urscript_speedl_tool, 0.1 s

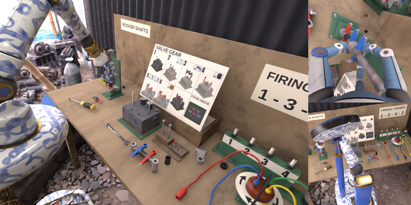R -251 444 1004, 34 86 38, 66 -51 56, 40, tips 0 -43 146, 18 7 145, -18 12 146. Base. Camera 609, 4 54 84, 100 -7 0

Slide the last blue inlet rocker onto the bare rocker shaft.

speedl(in_tool([-0.012, -0.058, -0.139, 0.00, 0.00, 0.00]), a=5)
rq_move(150)
set_thumb([0.000, -0.014, 0.005])
set_index([0.072, 0.056, 0.012])
set_middle([-0.083, 0.043, 0.007])
set_base([0.000, 0.000, 0.00])
